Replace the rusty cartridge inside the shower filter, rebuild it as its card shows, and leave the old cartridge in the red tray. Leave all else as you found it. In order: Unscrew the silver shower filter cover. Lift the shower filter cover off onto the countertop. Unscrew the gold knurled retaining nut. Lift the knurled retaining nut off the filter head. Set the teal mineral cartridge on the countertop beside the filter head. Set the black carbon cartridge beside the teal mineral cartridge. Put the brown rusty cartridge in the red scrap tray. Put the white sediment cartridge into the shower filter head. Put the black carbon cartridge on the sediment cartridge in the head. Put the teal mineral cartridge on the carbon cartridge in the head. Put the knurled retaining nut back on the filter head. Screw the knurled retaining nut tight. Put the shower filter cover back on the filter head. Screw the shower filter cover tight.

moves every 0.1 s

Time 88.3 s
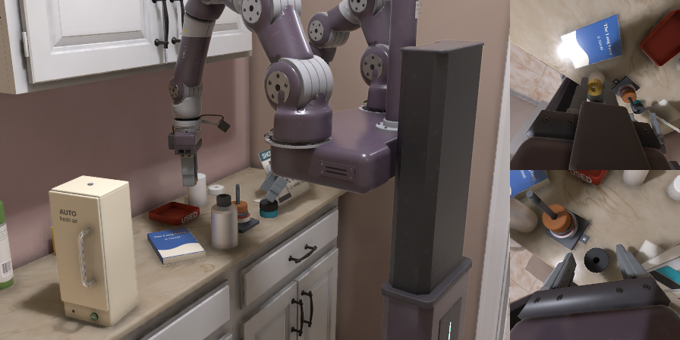C517 R503631647443582492486500599075e545518642 L456606594500600500508500600027e480489569

R495455495500498499500e500458491 Le500500500
R490454491500497499500e497457488 Le500500499
R481459483500495499500
R474469475500493498500
R467482469500490498500
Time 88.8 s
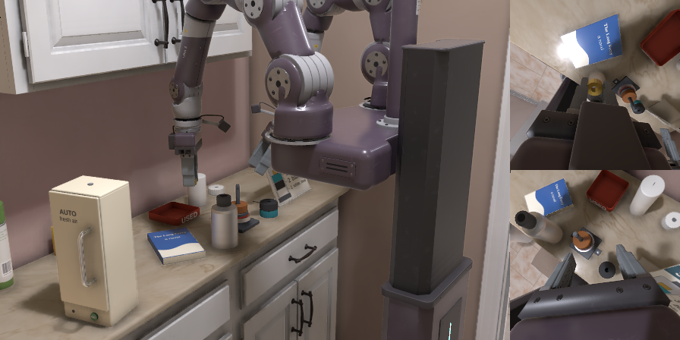C517 R494610639447584488477499597075e543498633 L456606594500600500508500600027e480489569

R464494466500489498500
R469508470500491499500
R478520477500493500500
R489529487
R497533495
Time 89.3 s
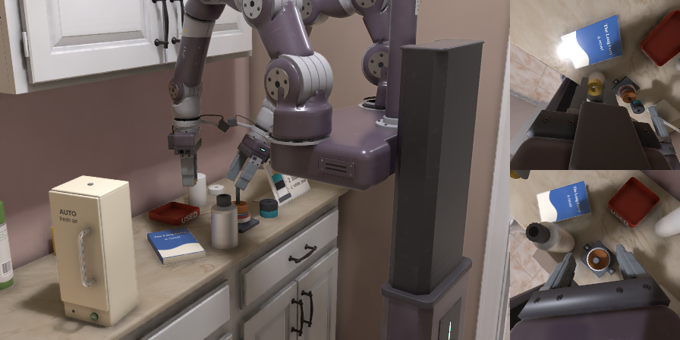C517 R482620627450585482465500594075e532504627 L456606594500600500508500600027e480489569

R501536498500500500500
R502534500
R502527500
R501518499
R502508499
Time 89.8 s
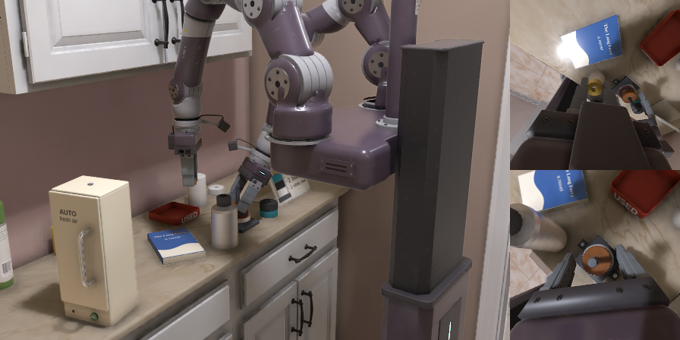C517 R482634626451585481465500594075e528519628 L456606594500600500508500600027e480489569

hold
R501499500
R501500499500500500472
hold
hold
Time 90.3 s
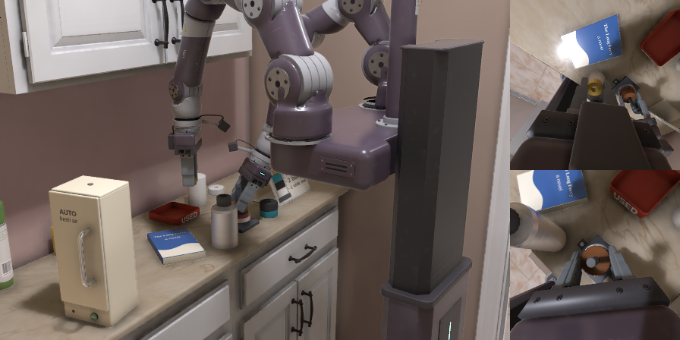C517 R482634627450585481465500594050e528519628 L456606594500600500508500600027e480489569

hold
hold
R501499499
hold
hold
R501492499
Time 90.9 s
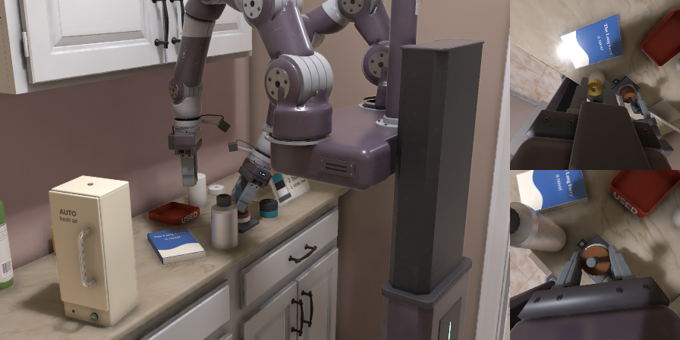C517 R482634627450585482465500594050e528519628 L456606594500600500508500600027e480489569

R501484499
R501475499
R501469499
R500466499
R499466499
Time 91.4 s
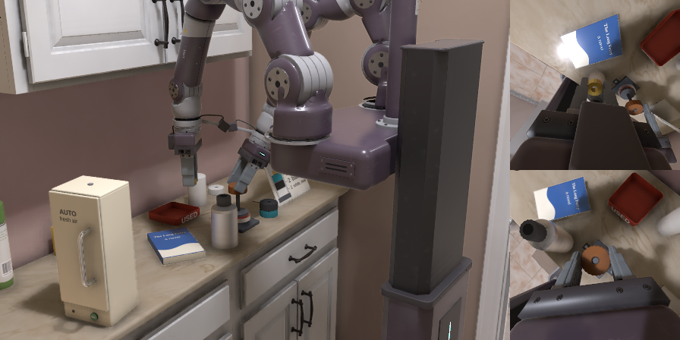C517 R482619627450585482465500594050e531507627 L456606594500600500508500600027e480489569

R493469502
R484472506500501500500
R469482512500503500500
R457494517500504500500
R451500519500504500500
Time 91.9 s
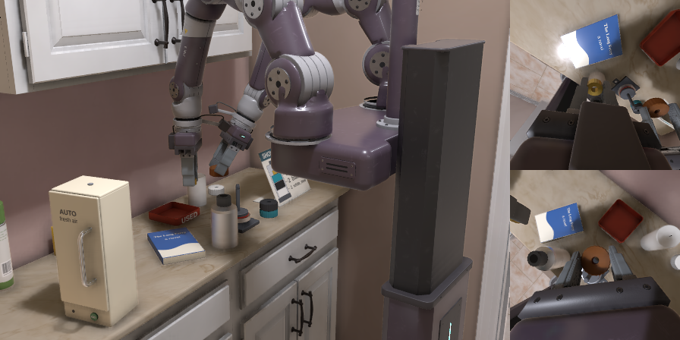C517 R467610632450585484469500595050e526499627 L456606594500600500508500600027e480489569

R451501519500504500500
R452504518500504501500
R455509518500504501500
R461518516500504501500
R467527513501503501500
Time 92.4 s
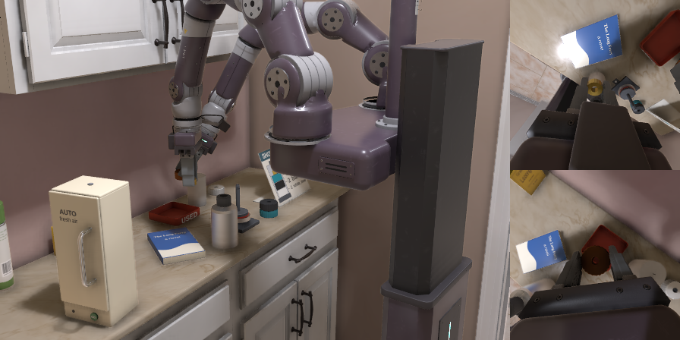C517 R442616641449585487476501597050e511510632 L456606594500600500508500600027e480489569

R477535509501502501500
R487537505
R495530502
R499519500
R501510499500501501500
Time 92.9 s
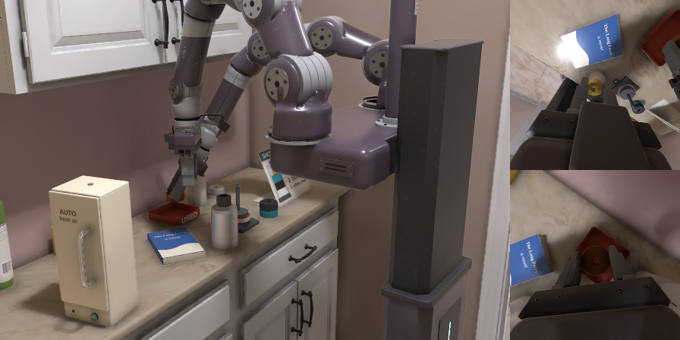C517 R437631643449585488477500597050e506528633 L456606594500600500508500600027e480489569

hold
hold
hold
R500506501
R499514501
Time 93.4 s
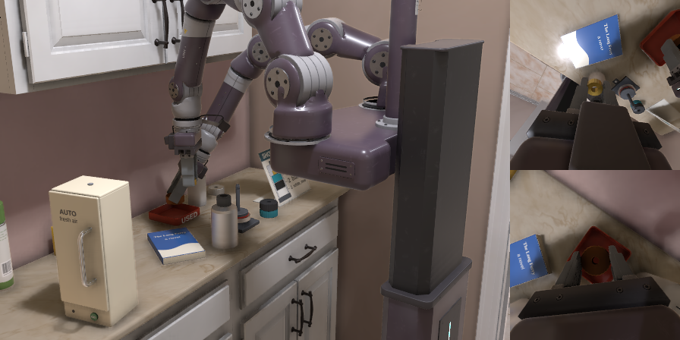C517 R436633643448585488478500597050e506530633 L456606594500600500508500600027e480489569

R500522501501500501500
R500525500
R501521500
R501513500
hold
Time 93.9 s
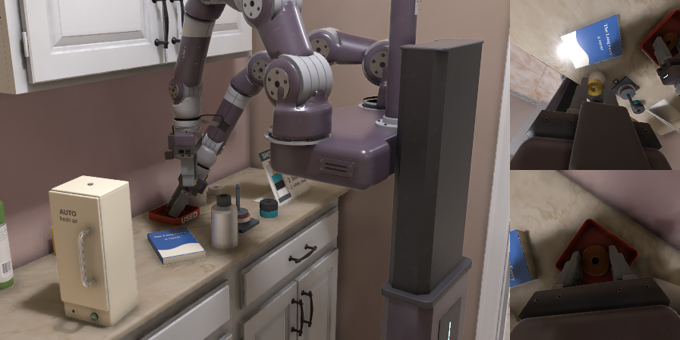C517 R435644644448584488477500597050e506542633 L456606594500600500508500600027e480489569

R502501499
hold
hold
R502502499500500500509
hold
hold
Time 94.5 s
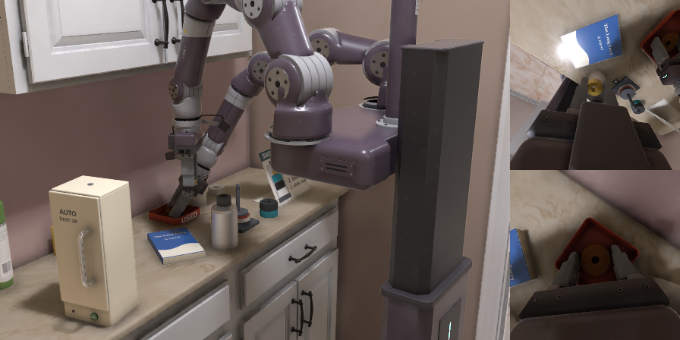C517 R436645644448585488478500597059e506542633 L456606594500600500508500600027e480489569

R500498499500500500500
R501498499
hold
hold
hold
R501492500
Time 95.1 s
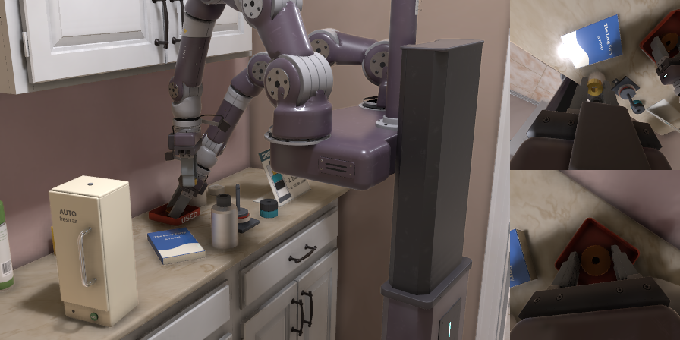C517 R435645644448585488478500597059e506542633 L456606594500600500508500600027e480489569

R501483500
R502470500
R504460501
R507455504500502501500
R514456509500504502503
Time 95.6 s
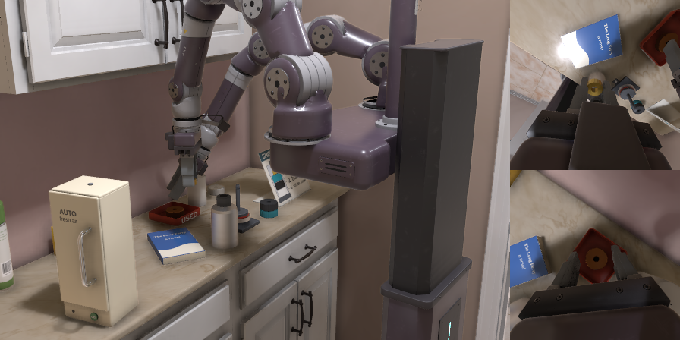C517 R437628645447584489479499598059e507526634 L456606594500600500508500600027e480489569

R524465518499506504500
R533477526499507506503
R535489534499508505500
R533496540499509504503
R528500543499509502500
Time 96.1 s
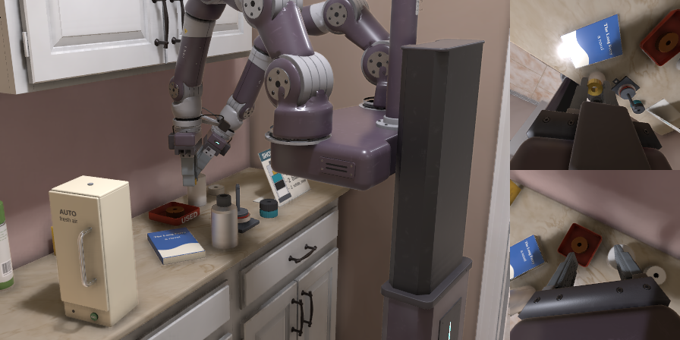C517 R452617661439579496492499600068e520516641 L456606594500600500508500600027e480489569

R523500547499508500504
R517500549500508498500
R514503549500508497500
R512510545500507497500
R511519541501506497503
